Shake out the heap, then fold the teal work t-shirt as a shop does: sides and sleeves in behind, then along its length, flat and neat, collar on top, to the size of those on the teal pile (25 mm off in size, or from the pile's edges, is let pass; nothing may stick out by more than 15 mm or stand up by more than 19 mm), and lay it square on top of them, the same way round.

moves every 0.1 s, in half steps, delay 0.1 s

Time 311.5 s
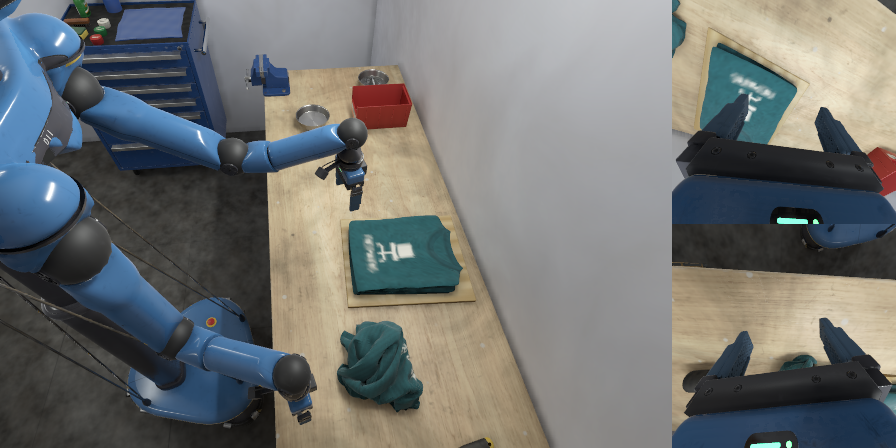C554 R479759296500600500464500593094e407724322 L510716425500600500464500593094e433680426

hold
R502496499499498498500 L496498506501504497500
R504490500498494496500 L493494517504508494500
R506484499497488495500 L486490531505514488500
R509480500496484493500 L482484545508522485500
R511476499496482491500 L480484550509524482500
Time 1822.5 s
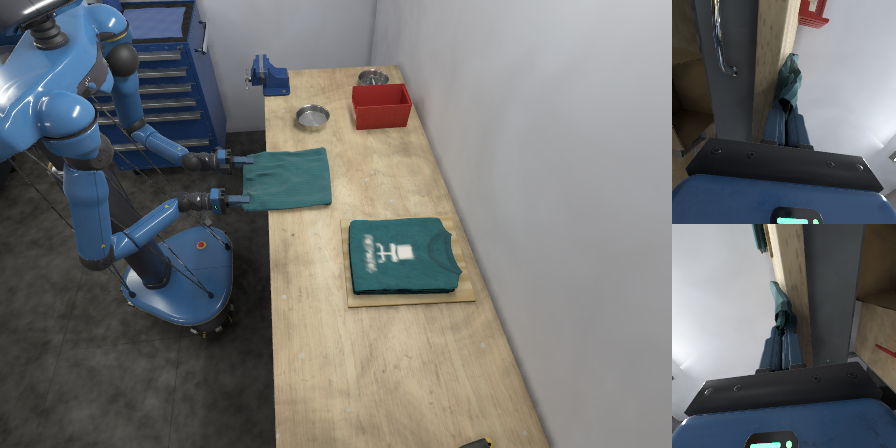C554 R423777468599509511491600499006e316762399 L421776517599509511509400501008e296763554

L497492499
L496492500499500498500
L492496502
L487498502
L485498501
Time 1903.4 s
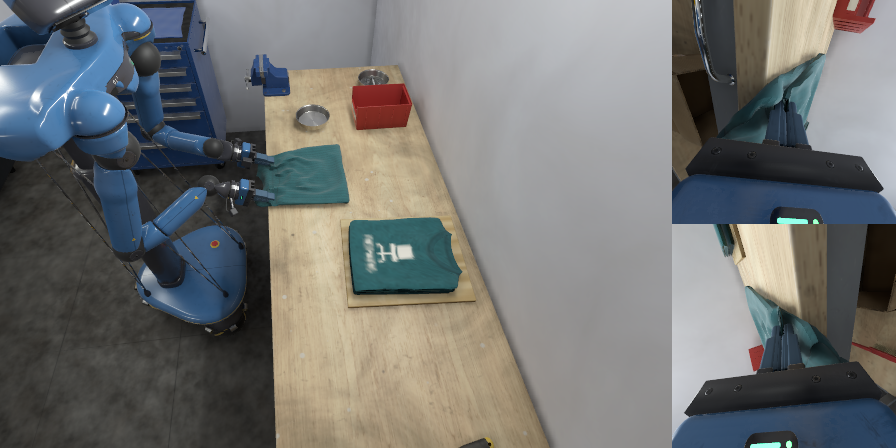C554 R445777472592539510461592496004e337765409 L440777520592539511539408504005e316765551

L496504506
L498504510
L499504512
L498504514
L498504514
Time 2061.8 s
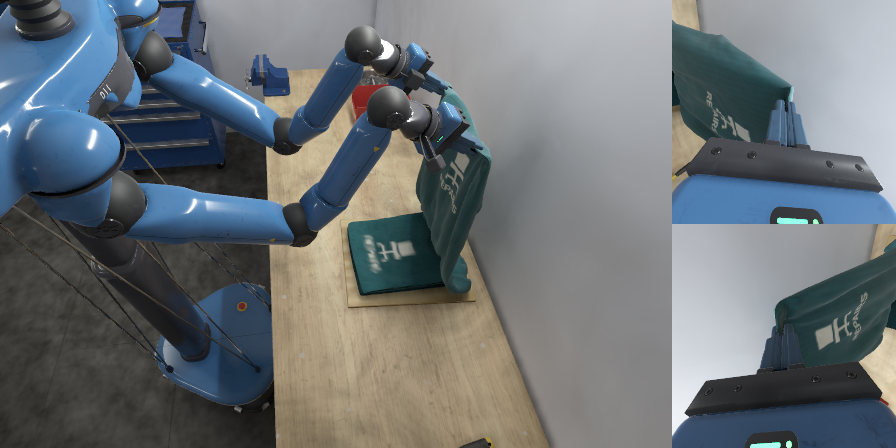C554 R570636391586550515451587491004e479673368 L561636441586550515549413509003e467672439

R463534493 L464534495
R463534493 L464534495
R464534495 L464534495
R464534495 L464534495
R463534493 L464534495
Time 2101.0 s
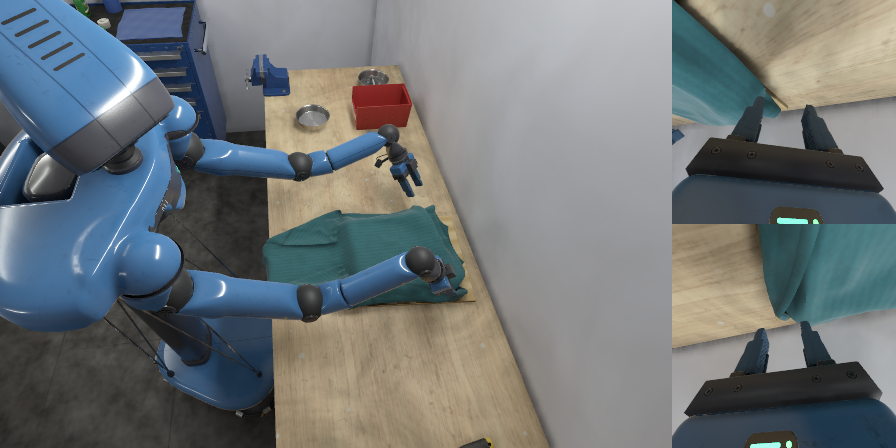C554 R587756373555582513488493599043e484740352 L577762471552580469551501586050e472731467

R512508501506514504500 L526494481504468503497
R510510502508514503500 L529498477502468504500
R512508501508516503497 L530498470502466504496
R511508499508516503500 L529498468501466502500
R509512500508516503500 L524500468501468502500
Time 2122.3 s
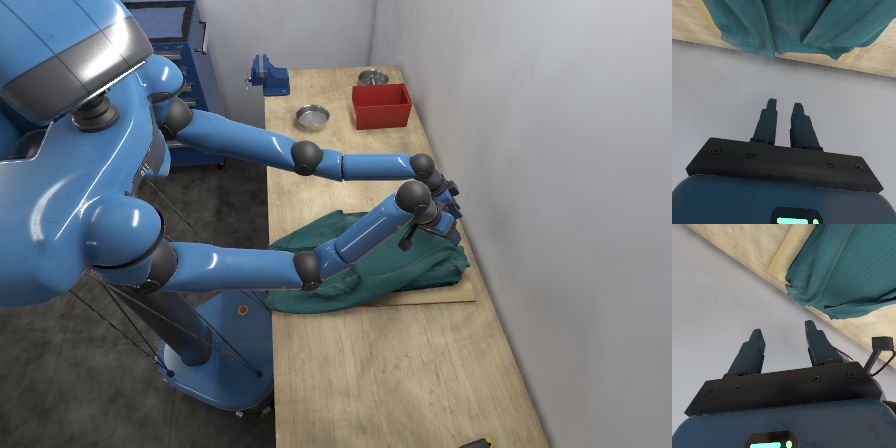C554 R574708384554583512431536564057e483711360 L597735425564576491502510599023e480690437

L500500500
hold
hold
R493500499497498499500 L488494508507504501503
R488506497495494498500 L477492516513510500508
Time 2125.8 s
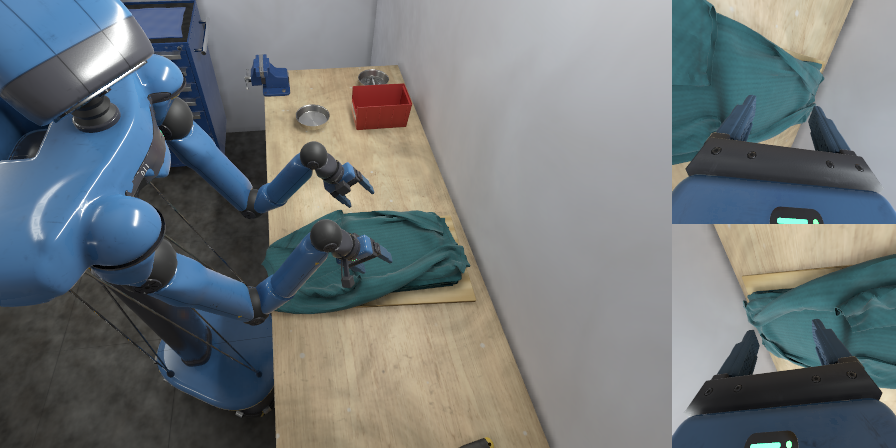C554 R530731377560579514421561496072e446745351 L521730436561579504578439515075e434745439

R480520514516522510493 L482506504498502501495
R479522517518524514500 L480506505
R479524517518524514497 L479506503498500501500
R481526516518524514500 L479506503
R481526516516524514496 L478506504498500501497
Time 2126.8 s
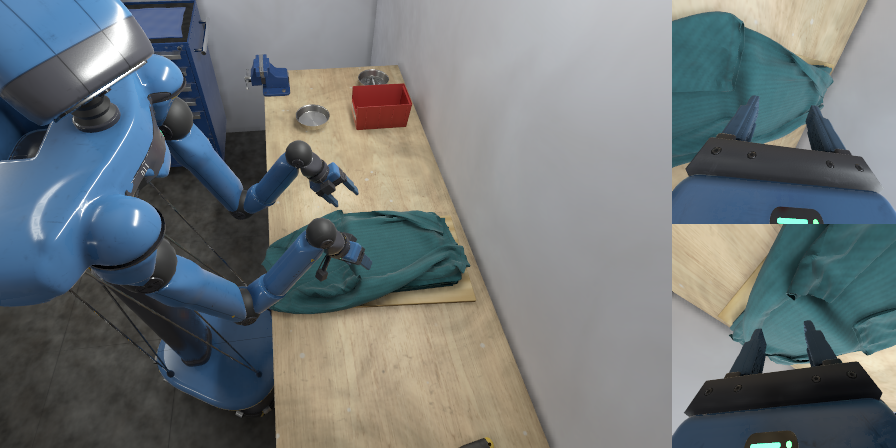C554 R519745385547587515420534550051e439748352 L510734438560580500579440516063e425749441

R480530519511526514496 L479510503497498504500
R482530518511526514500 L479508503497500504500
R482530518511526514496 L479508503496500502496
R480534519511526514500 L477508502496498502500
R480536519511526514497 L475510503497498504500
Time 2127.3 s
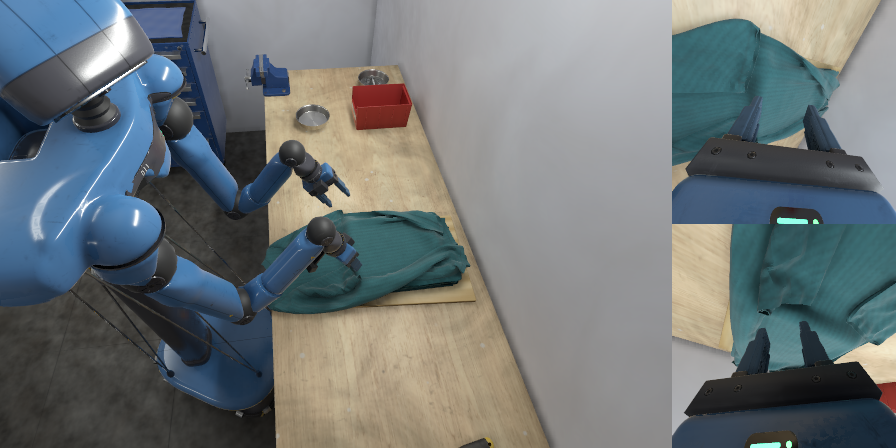C554 R514753391539591514432517572043e436749352 L504736439559581498580443519059e420750443

R482538518511526514500 L473512504497498504500
R484542517511526514500 L470514506496498502500
R485550514509524514500 L463520507495498504500
R484554512505520511497 L459524507492498506497
R488548508504514507500 L461524506494500505500
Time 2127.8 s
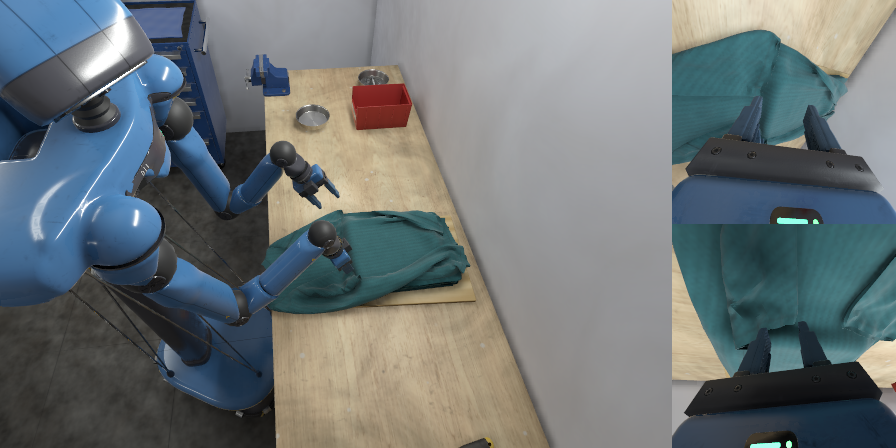C554 R510766395530594515451502587037e433750352 L495741440556583496581446523059e412753443

R492536506502508504500 L467520505495500503500
R495520503501504502500 L481512502
hold
hold
R502500499
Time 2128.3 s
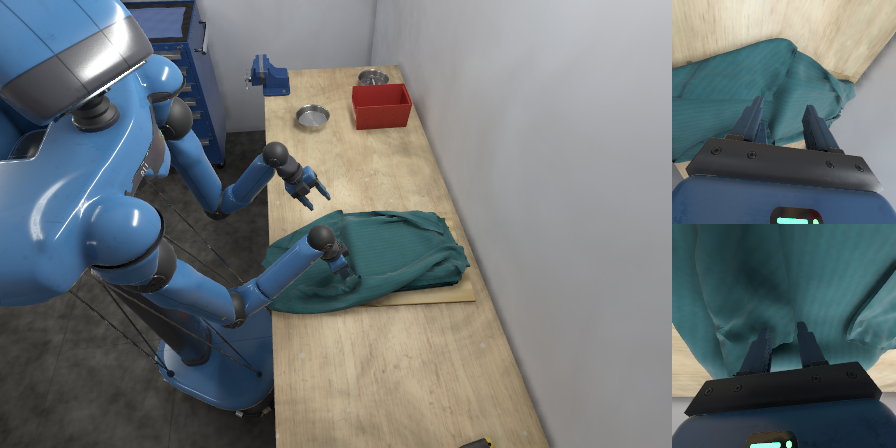C554 R508773396528595514456500590037e430751351 L490744441555584494582448525056e404754444

hold
hold
hold
R497510504
R495520509498500501500
R496518506
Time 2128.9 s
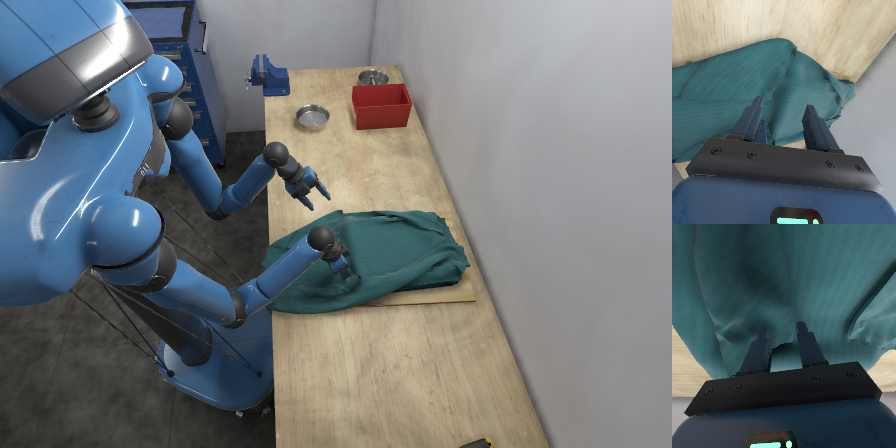C554 R508774396528595514456500590037e430751350 L490744441554584494582449525056e404754444

R499512503 L500500500
R498512501
R497512499
hold
hold
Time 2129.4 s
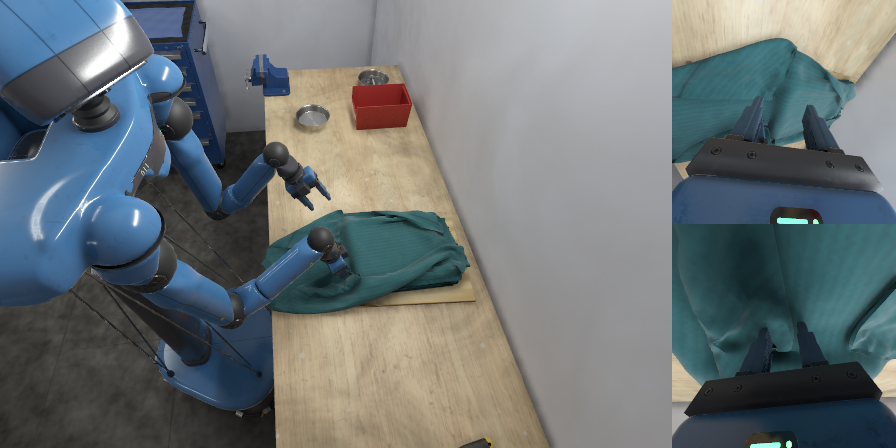C554 R507777397528595513456500590037e429751350 L490744441554584494582448525056e404754444

hold
hold
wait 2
R500506500501502502489
hold
hold
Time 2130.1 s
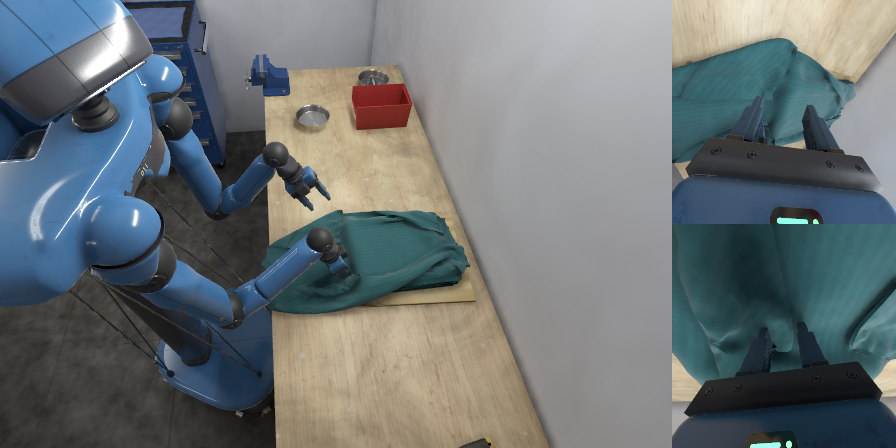C554 R507777397528595513456500590037e428751350 L490744441554584494582448525056e404754444

hold
hold
R500504500
R500504500500498500490
R501504497500498500490
R503502496501500502492
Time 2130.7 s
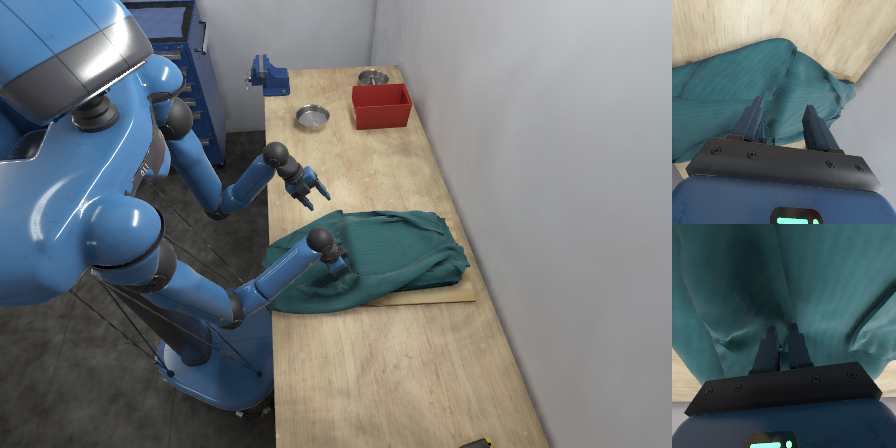C554 R507778397528595513456501590017e428752350 L490744441554584494582448525056e404754444

R503502496501500502492
R503504496500500500492
R503504496
R503504496500500500494
hold
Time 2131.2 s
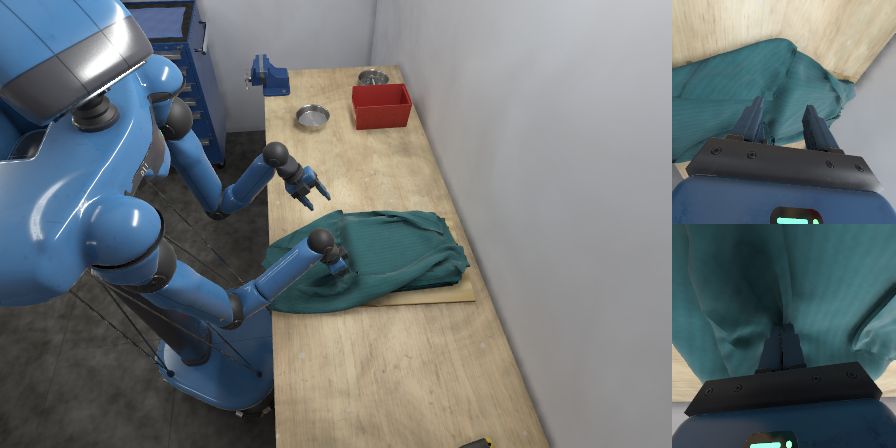C554 R508778396528595513456501590004e428752350 L490744441554584494582448525056e404754444

R500502500
hold
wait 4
R499490498500498500500
R499478494502496499500
R499472494502496499500
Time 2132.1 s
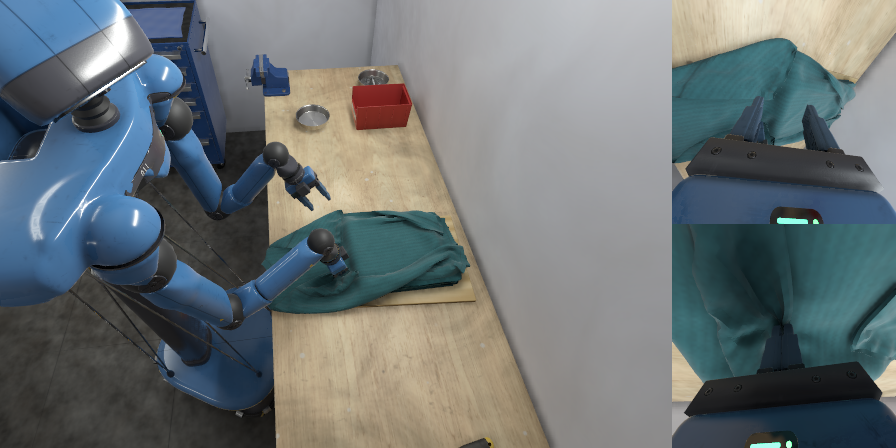C554 R508777396528595513455500590004e428752350 L490744441554584494582448525056e404754444

R497474495502496499500
R498484496
R499494498
hold
hold
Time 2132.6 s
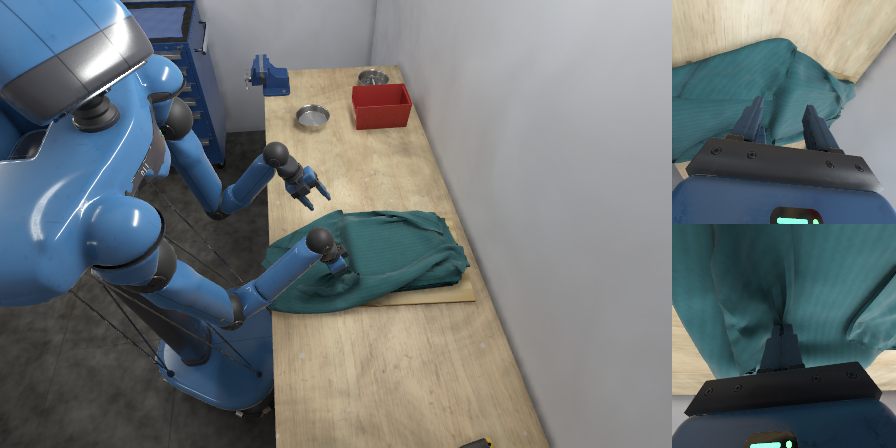C554 R507772395528595516453499588004e429751349 L490744441554584494582448525056e404754444

hold
hold
R498490496502500499500 L504502498497494504500
R494480492504500498500 L506506495494486505495
R491468486505502497500 L510512493491478509500
R490462485505502497500 L511516490487474511492
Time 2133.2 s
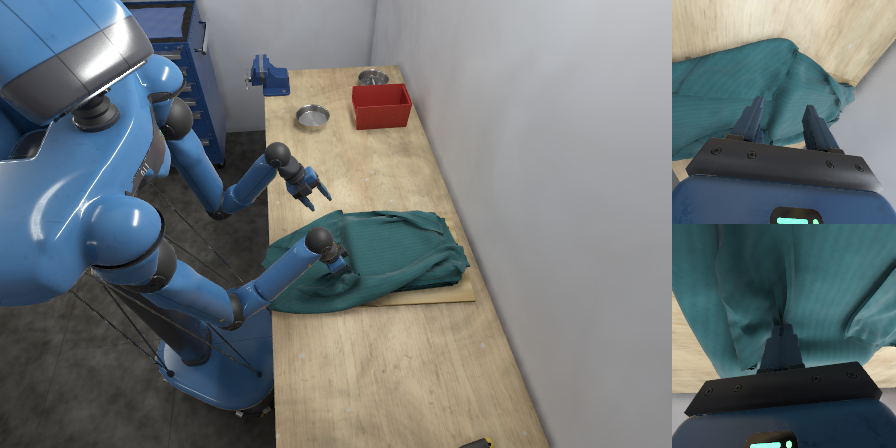C554 R507769394529594517453499588004e429752349 L491745441553585494582451530056e405754444

R489462483507502496500 L512516488487470511500
R489466483507502496500 L512516488487470511492
R491472482505502497500 L512516488486470509500
R494476483506502499500 L512516488486470509500
R494480483506500499500 L511518486486470509500
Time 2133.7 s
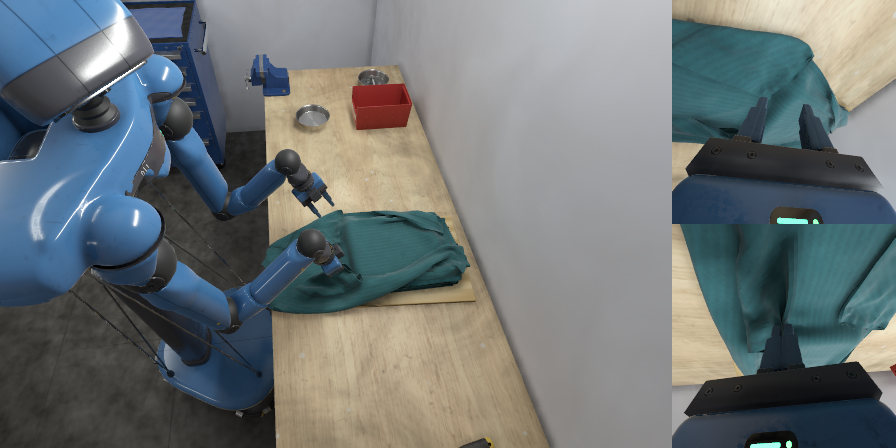C554 R504760389532592522455495589004e427752347 L494750438546589497574464557046e410753443

R494482483506500499500 L510520484486468507497
R493482481506502499500 L510518484487468506500
R493482481506502499500 L508518485487470506500
R495484480504500500500 L508520485487470506500
R498486481504500500500 L509522482487468506497
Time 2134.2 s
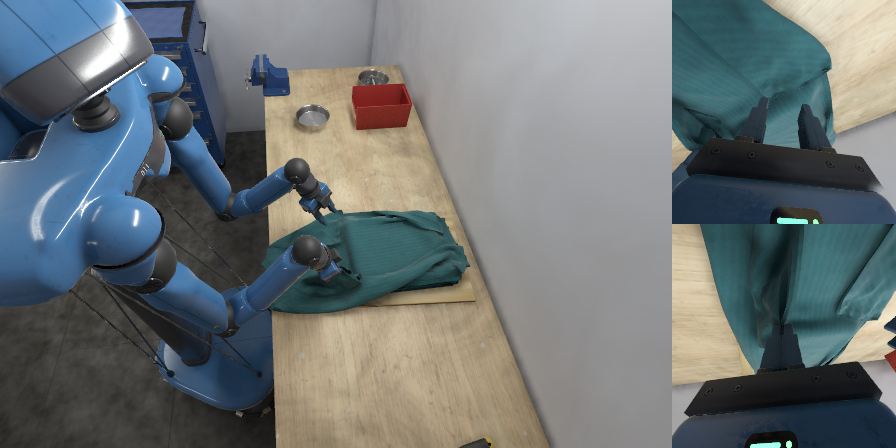C554 R503755384533590527456489589004e426753345 L497755433540592499555478580043e413752442

R498490479506500499500 L509522482486468507500
R497492475507500501500 L507522483486470507500
R498494472507500501500 L507524483487470506500
R497498470507500501500 L507526483489468505500
R499502465510500502500 L508528485489468505500
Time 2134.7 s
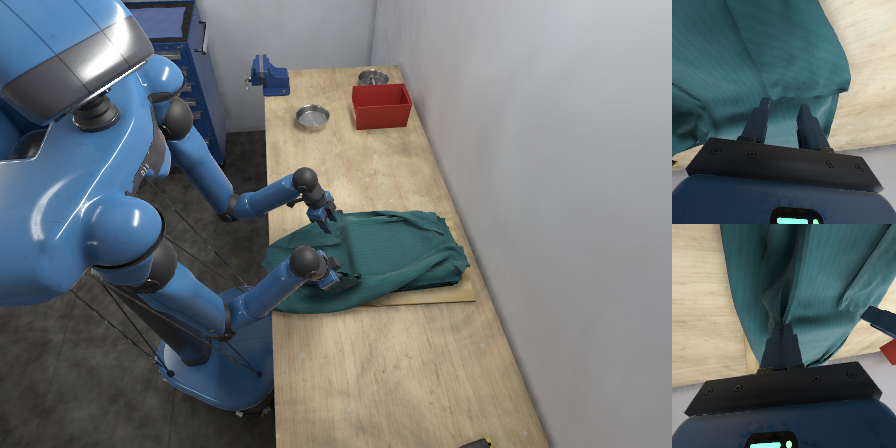C554 R502752377533588533456484588004e424753341 L500762428533594498526493596040e415752440

R500506460510498502500 L508530485489468505497
R500508453510498502500 L507532483489468505497
R499510452511498504500 L507532483488470503500
R500510460508498503500 L505528487492476502500
R501508470505500502500 L503522492495482503500
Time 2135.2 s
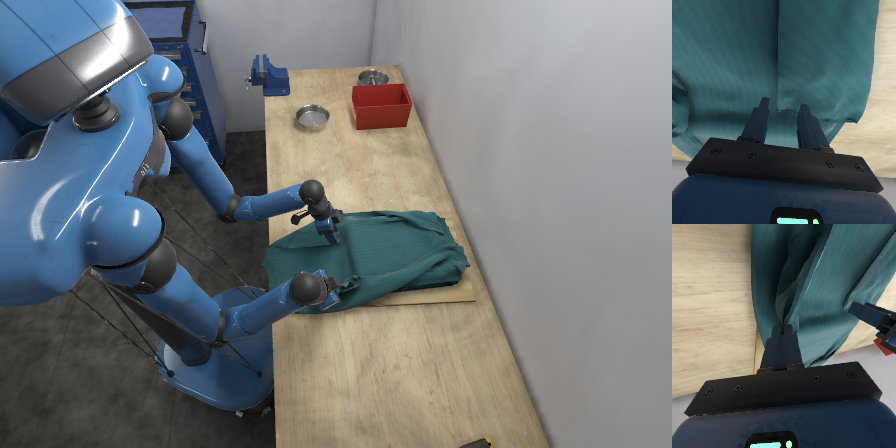C554 R502754366531586541455475586004e422754338 L502770424530595498499502600037e415752440

R501504484503500501500 L500510496496490502500
R500502496
hold
hold
hold
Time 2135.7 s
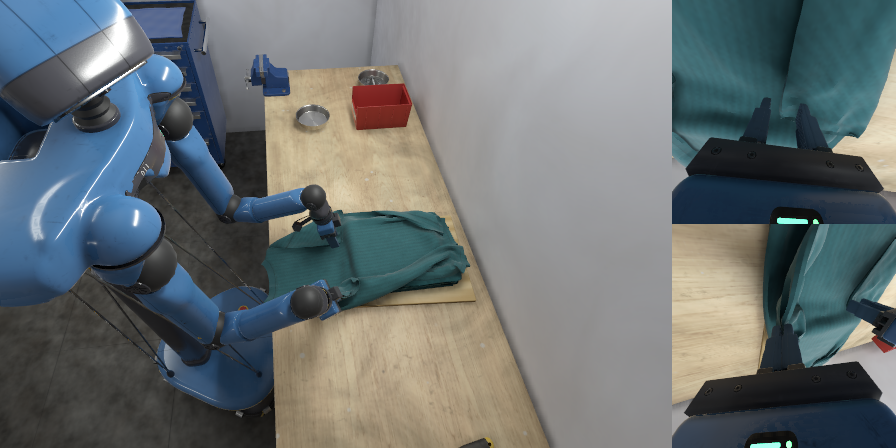C554 R502755362530585544455472585004e421754337 L502773423529596498490505599037e415752439

hold
hold
hold
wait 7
L501510502
L500518504
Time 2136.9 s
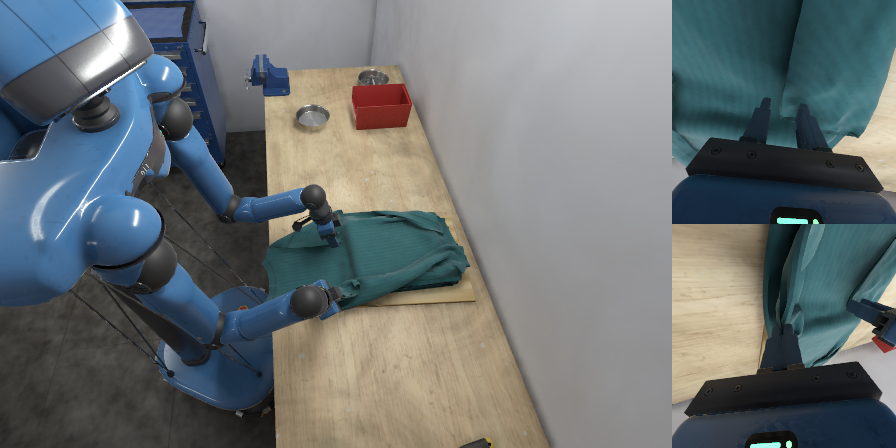C554 R502755362530585544455472585004e421754337 L502773423529596498490505599037e414752439

L499518503
L498514501
L498512501
L498510501
L498506501
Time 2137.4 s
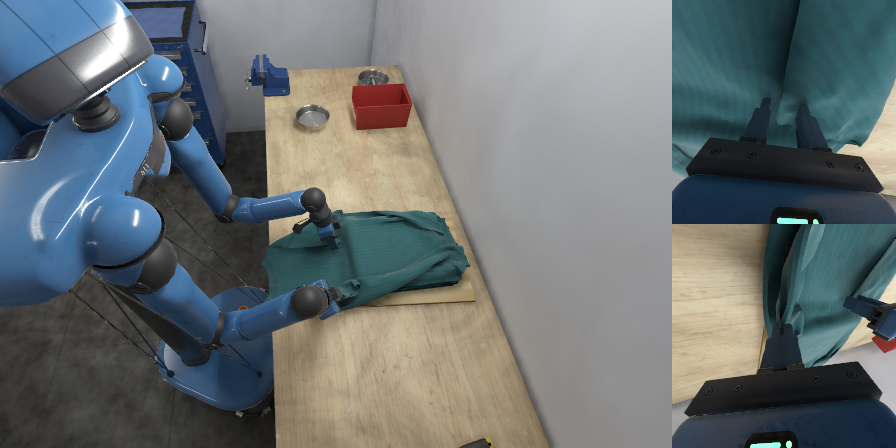C554 R502755362530585544455472585004e421754337 L502777424529596498490505599037e413752440

L500502500
hold
hold
L499500498500500500489
hold
hold
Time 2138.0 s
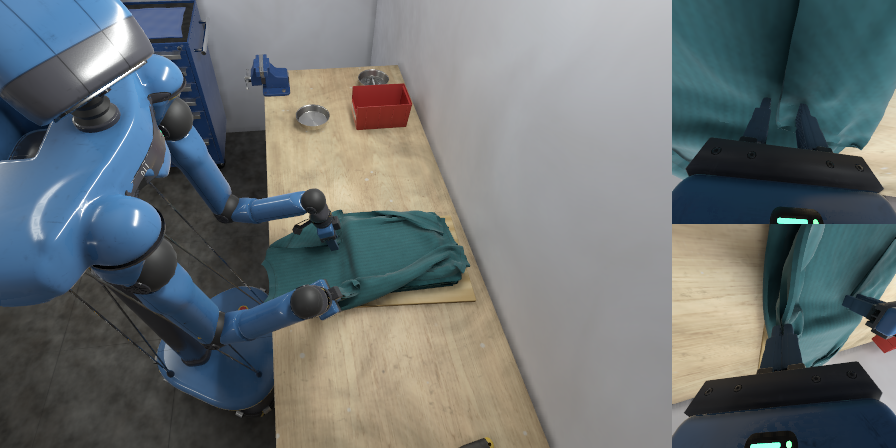C554 R502755362530585544455472585004e421754337 L502778423529596498490505599037e412752440

hold
hold
hold
L501498502500500500490
L499498503500500500490
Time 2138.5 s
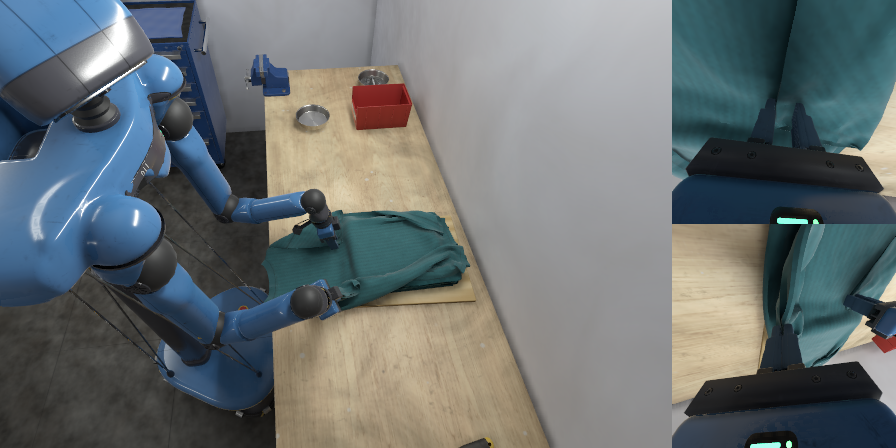C554 R502755362530585544455472585004e421754337 L502778423529596498490505599026e412752440

L499500503500500500492
L500500504500500500492
L500500504500500500495
L500500504
L499500503
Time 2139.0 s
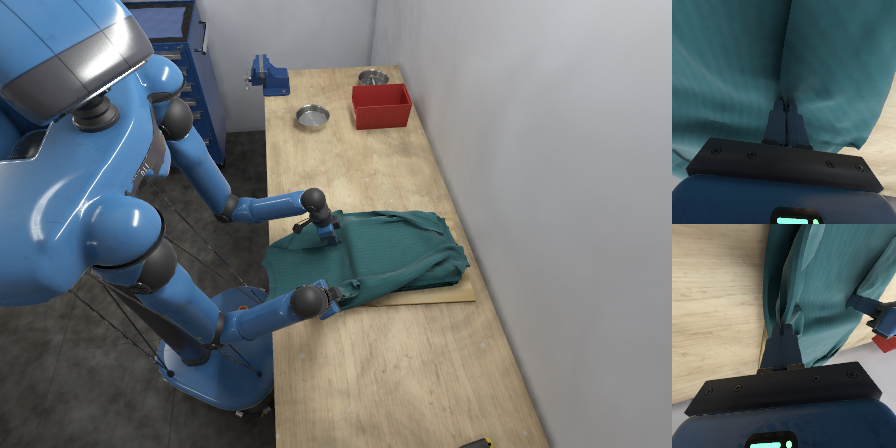C554 R502755362530585544455472585004e421754337 L502778424529596498490505599006e412752440

hold
hold
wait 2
L499488494500502500500
L499474489500506500500
L500470487502506499500
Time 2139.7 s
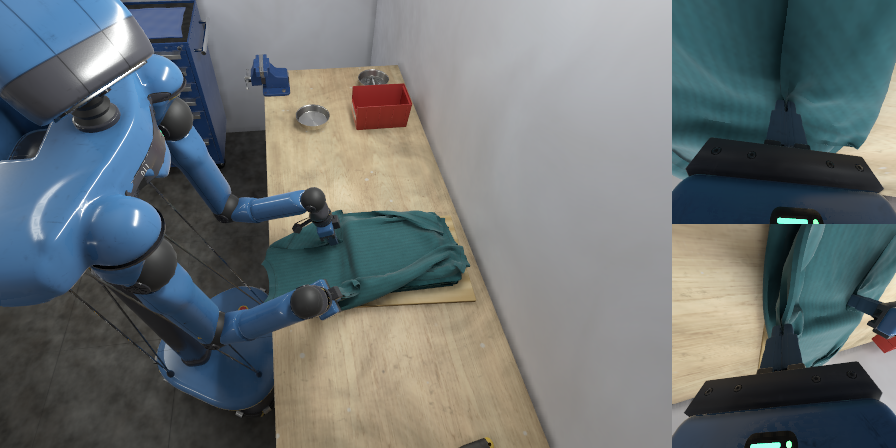C554 R502755362530585544455472585004e421754337 L502777424529596498491505599003e412752440

L498474487502506499500
L498482492500504500500
hold
hold
hold
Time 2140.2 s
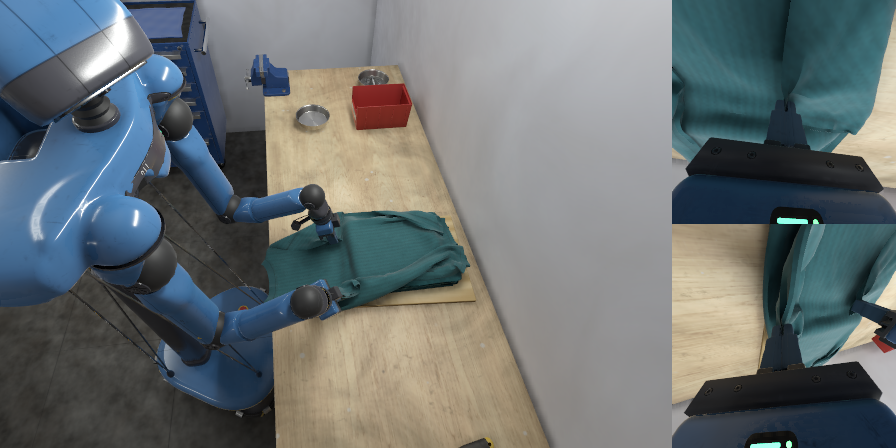C554 R502755362530585544455472585004e421754337 L501772422529596497495505600003e415752439

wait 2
L501494493500506500500
L501486484502512499500
L498480474503516496500
L497478466503522496500
L497482462501524497500
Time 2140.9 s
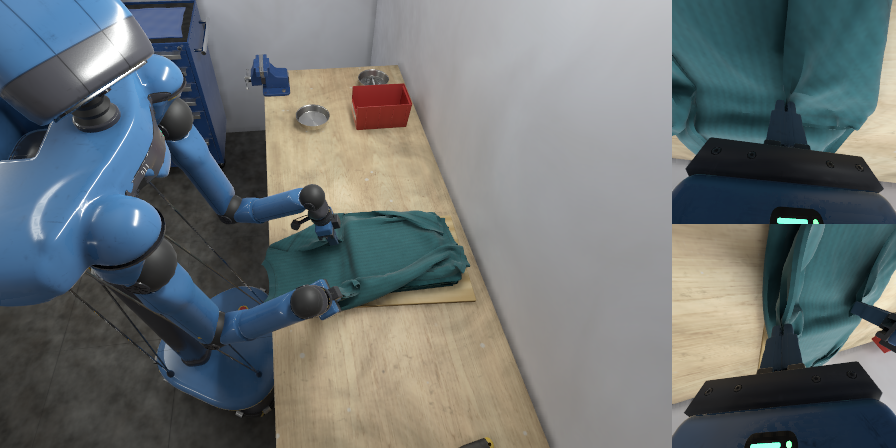C554 R502755362530585544455472585004e421754337 L501769419530595496503503600003e416751438

L496488460501524497500
L495492458501526497500
L492494457501526497500
L491498458501524497500
L487502460502522499500
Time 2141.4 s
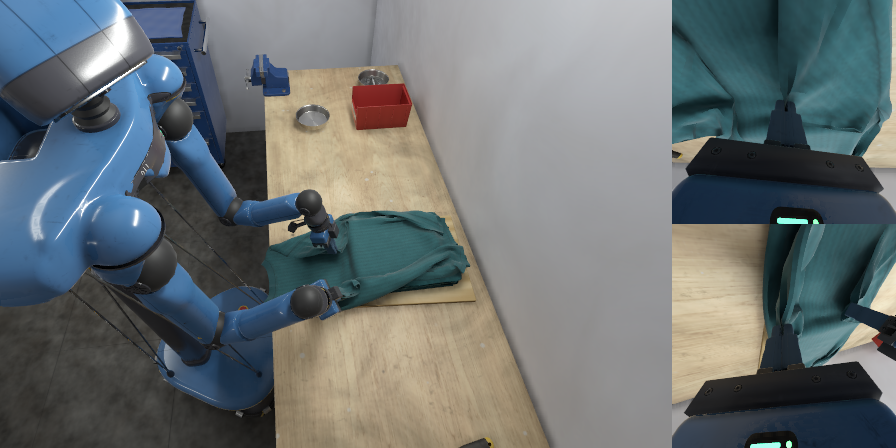C554 R502755362530585544455472585004e421754337 L500766406531595490528501596003e417751435

L485506460500522500500
L484510463500520500500
L484512472500518500500
L489510481500512500500
L493506490500506500500
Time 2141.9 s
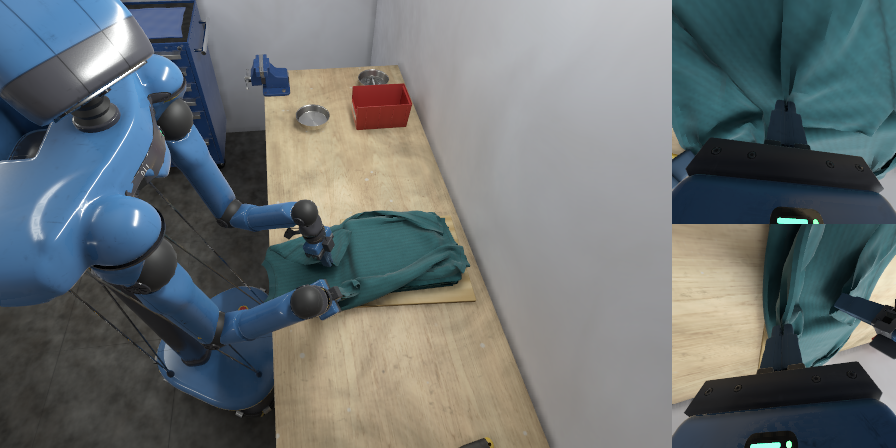C554 R502755362530585544455472585004e421754337 L496768397529595485545500590003e415751434

hold
hold
hold
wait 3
L496500493500504500500
L493502486502506499500
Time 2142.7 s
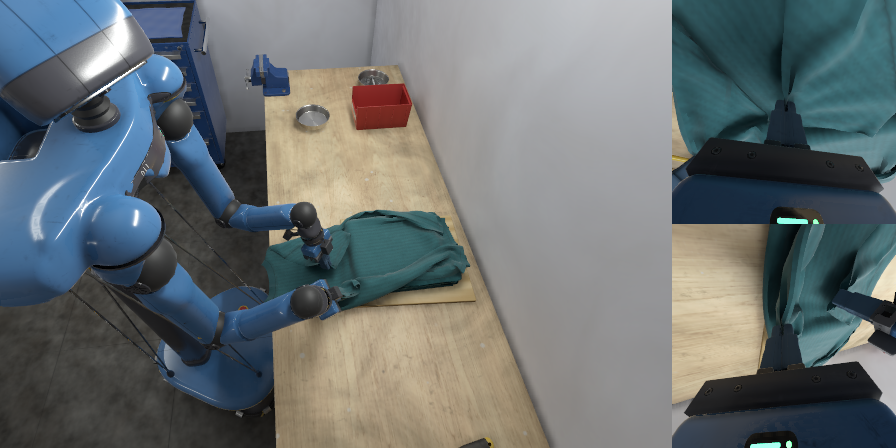C554 R502755362530585544455472585004e421754337 L495769396528595484547500588003e415751434

L488506479501510497500
L484508477499514498500
L481508476500514500500
L481508474500512500500
L482510473498512501500
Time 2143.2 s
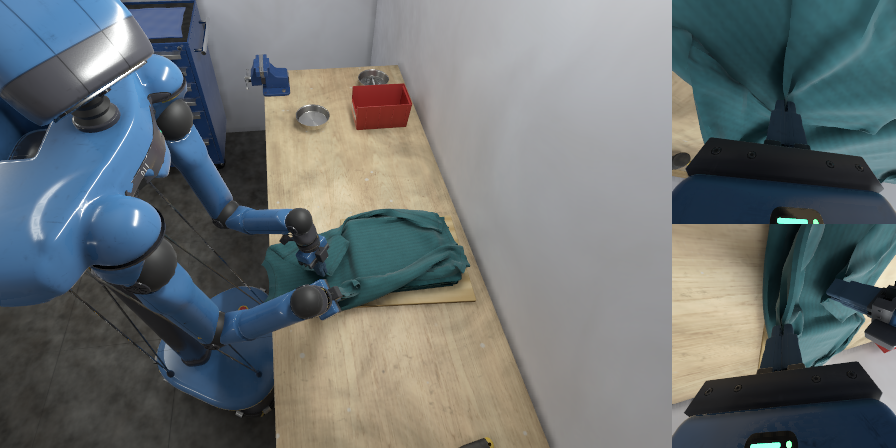C554 R502755362530585544455472585004e421754337 L492771390528594482556499583003e413752434

L483510475498512501500
L484508481500510500500
L488506488500506500500
hold
hold
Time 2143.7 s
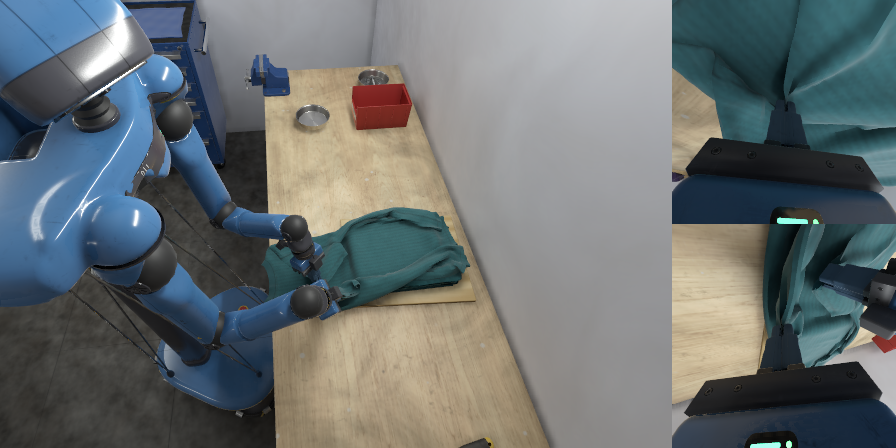C554 R502755362530585544455472585004e421754337 L488773385526594479563500578003e411752434

L500500500
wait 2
L499506498
L496512497
L496514495501502502500
L496514495503502501518
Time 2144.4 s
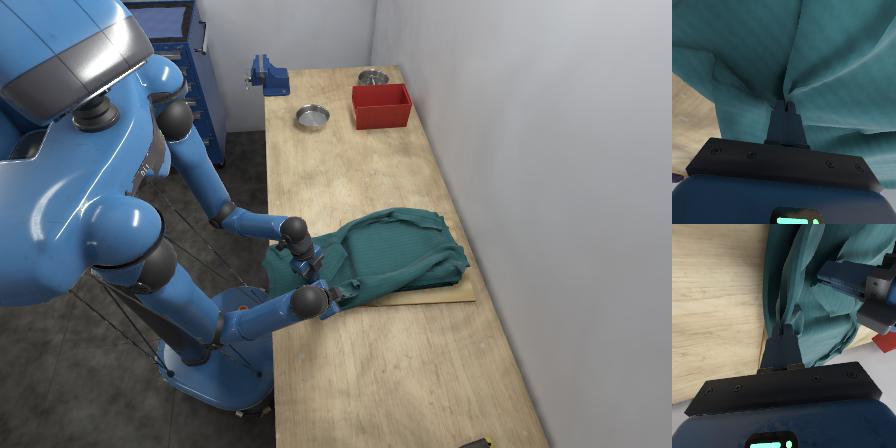C554 R502755362530585544455472585004e421754337 L487775384526594480563500578003e410752434

L495508494
L492502493500500500500
L495498494
hold
L500500500
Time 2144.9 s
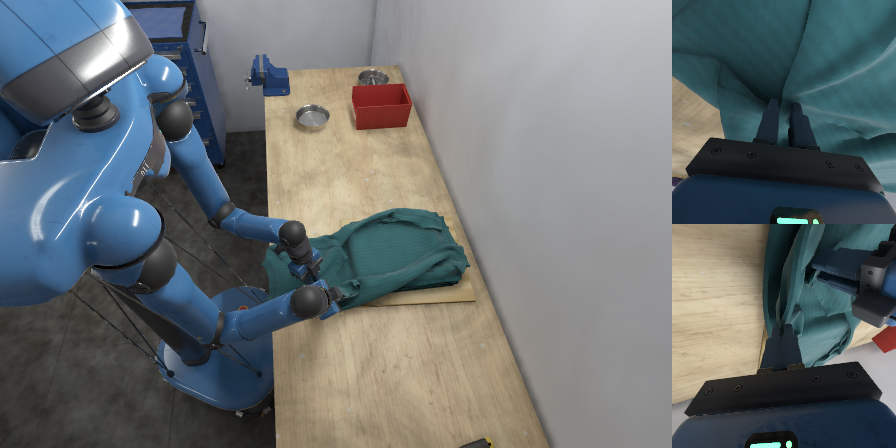C554 R502755362530585544455472585004e421754337 L486777383525595480563499578021e409753434

hold
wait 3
L500482500
L501464502499500498503
L501450506499500498503
L502446513501502497506
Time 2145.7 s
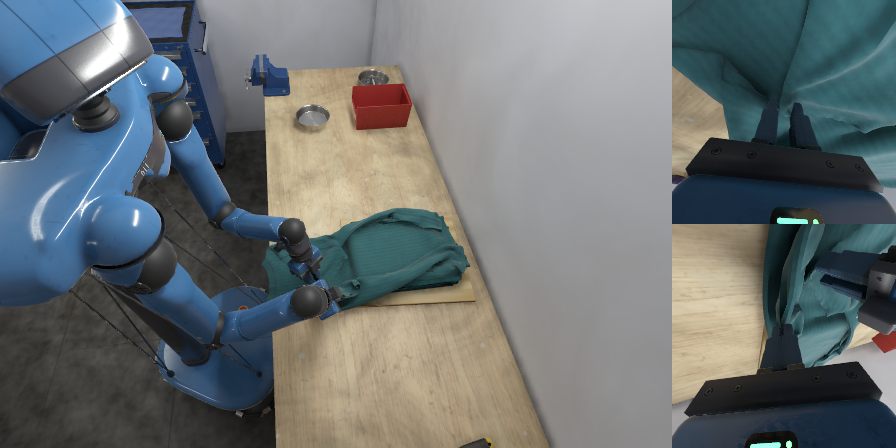C554 R502755362530585544455472585004e421754337 L486773383526594480563499578021e410752433

L508450525503506492500
L513456540504508489504
L516462557505510488500
L520464568505508488504
L521468574505508488500
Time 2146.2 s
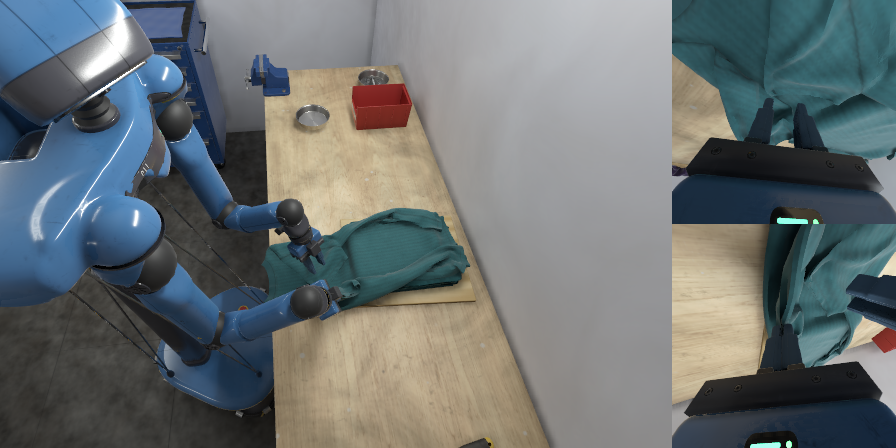C554 R502755362530585544455472585004e421754337 L489760392532593480567493574031e413752434

L521470574505510488505
L520472573507510488500
L519472571510512488506
L515474568514516489500
L515474566518518487506
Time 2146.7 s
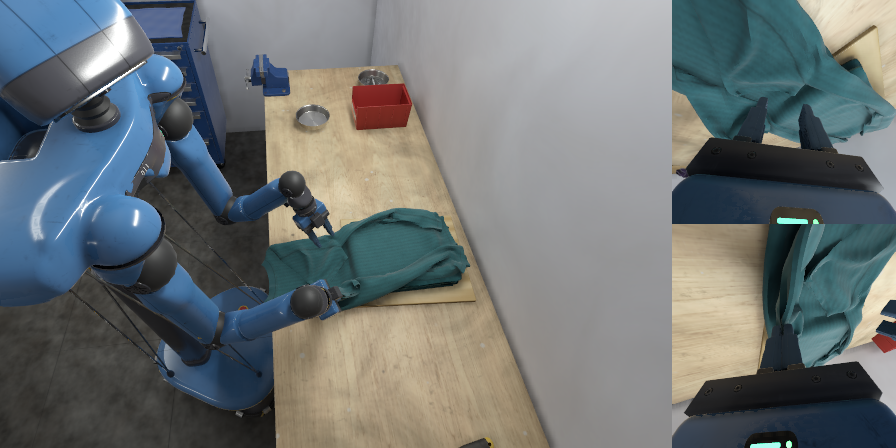C554 R502755362530585544455472585004e421754337 L494751412540590482573481566046e414752438

L515476566519520489500
L515476568519520489506
L515478568519520489500
L514478569519520489506
L514480569519520489500
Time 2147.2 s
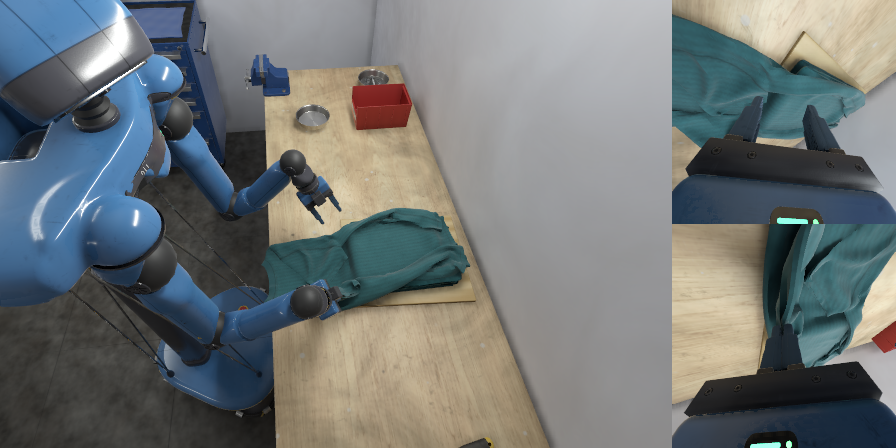C554 R502755362530585544455472585004e421754337 L498745431547587489580462546058e416752442

L513484567519520489500
L509488556515516490500
L507490541510510493500
L503494521507506496500
L503498505502502499503
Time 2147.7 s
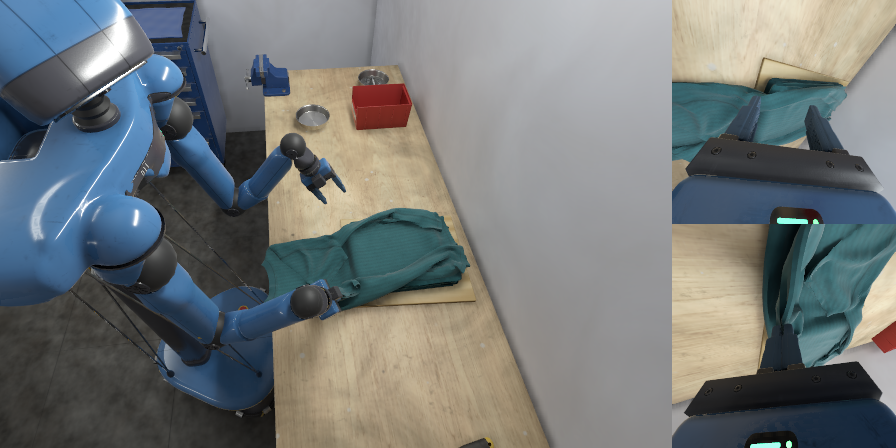C554 R502755362530585544455472585004e421754337 L501741447554584493582450526063e417751446

hold
hold
hold
hold
hold
R497494508498498501500
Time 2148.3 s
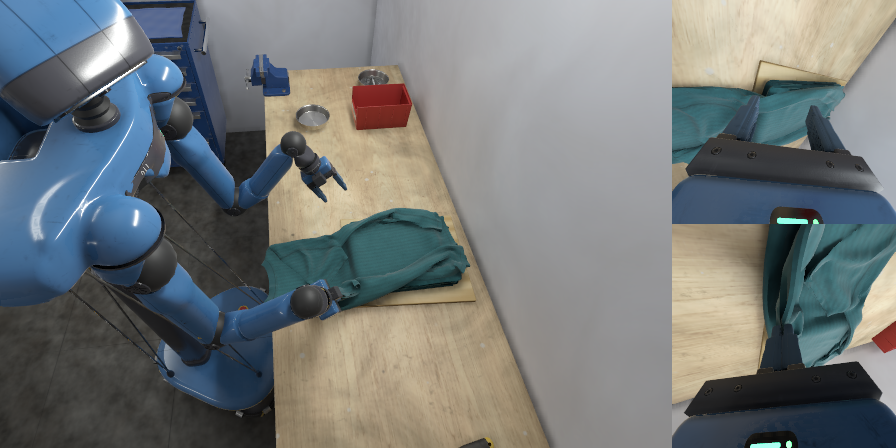C554 R502755362530585544455472585004e421754337 L502741448554584493582449525066e417751447

R494490519496496500500
R491486531494492496500
R489484541491490495500
R486486545489490496500
R486490545491490495500
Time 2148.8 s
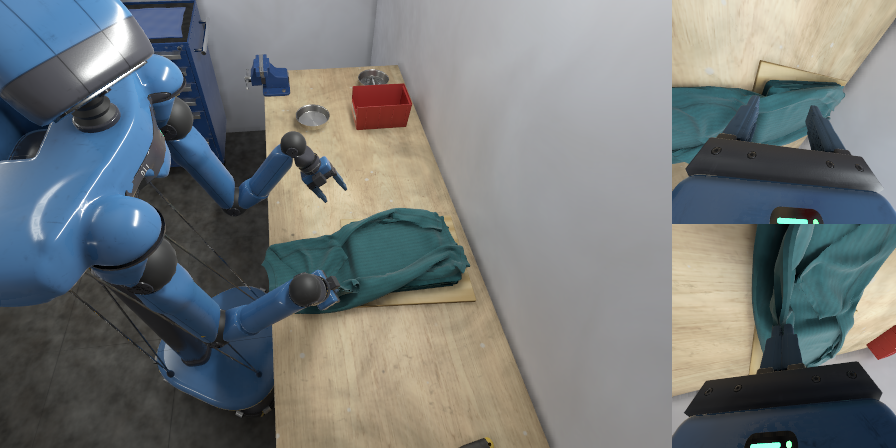C554 R500752369529586541450478583004e423754339 L502741448554584493582449525066e417751447

R486496545491488495500
R486500545492488497500
R487502546492488497500
R487502546492488497500
R485504547492486497500
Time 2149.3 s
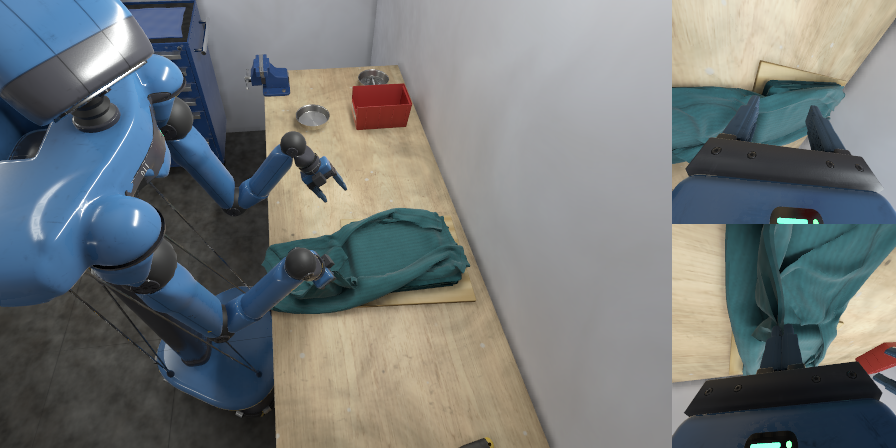C554 R496752381528589536440487579004e424753342 L502741448554584493582449525066e417751447

R486506545492486497500
R486510545492488497500
R485512543492488497500
R486516540495488498500
R486522540496488500500
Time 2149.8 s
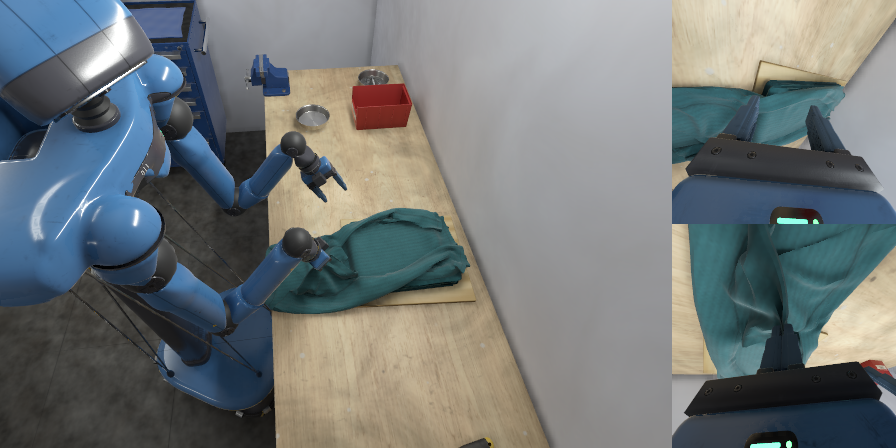C554 R492754394527591532431495572004e424753346 L502741448554584493582449525066e417751447

R486526540494488501500
R485528538493488499500
R485528538495488498500
R484528537496490500500
R484530535496490500500
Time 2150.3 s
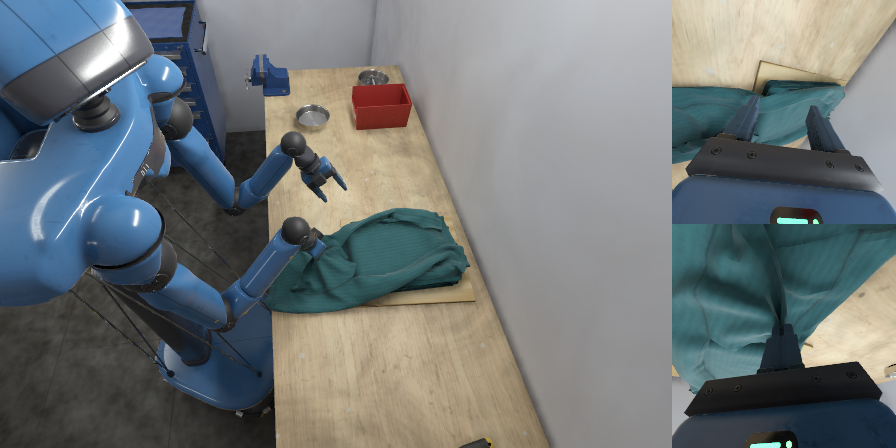C554 R489761405524593529423499564004e423753348 L502741448554584493582449525066e417751447

R484530532496490500500
R487526524496490502500
R491518518498492501500
R495508509
hold
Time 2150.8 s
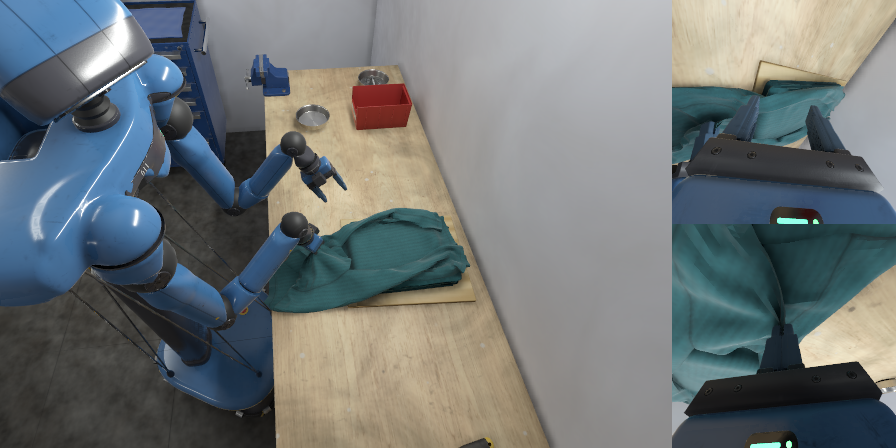C554 R485768412521594527418501557004e422753350 L502741448554584493582449525066e417751447

hold
hold
hold
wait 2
R495508509500498500500
R492514520499494498500
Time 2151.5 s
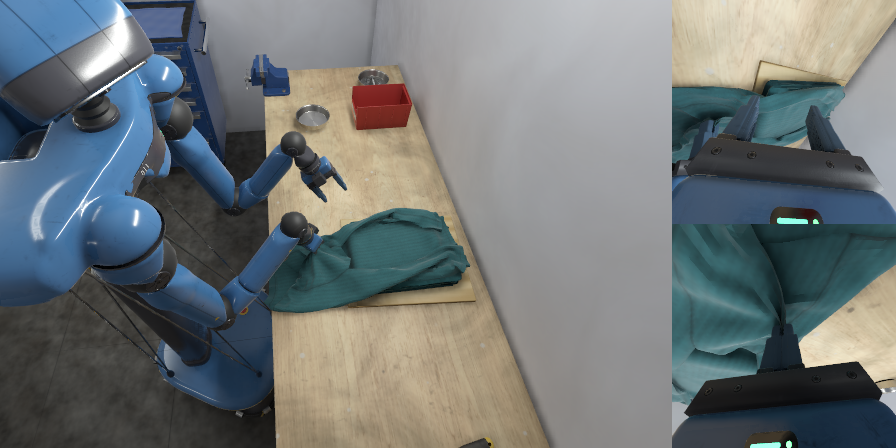C554 R485769413521594528418501557004e421753350 L502741448554584493582449525066e417751447

R491516522497494499500
R491516522498494501500
R493520521498490501500
R492522520497488499519
R490514516
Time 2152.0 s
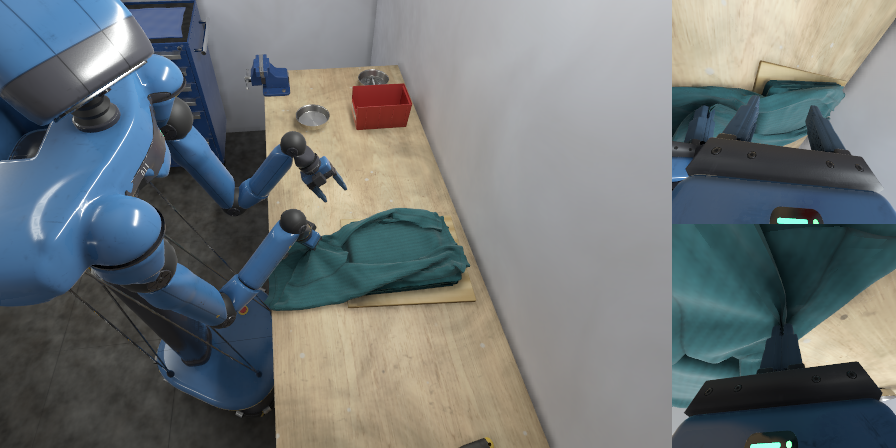C554 R483774419519594527414503551004e421753351 L502741448554584493582449525066e417751447

R489504510500498500500
R493500504
hold
hold
hold
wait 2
